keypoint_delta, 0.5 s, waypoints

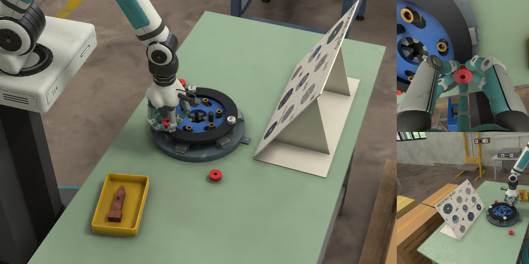R -110 1221 1355, 0 100 0, -100 0 -2, 27, tips 0 -22 145, 20 -8 146, 14 16 146, -12 18 145, -20 -6 145. Base. Camera 2108, -1 68 73, 100 2 0

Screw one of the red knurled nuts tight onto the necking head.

R500498500505500504496500497t500499500i501500500m501501500r500501500l499500500 B499500500
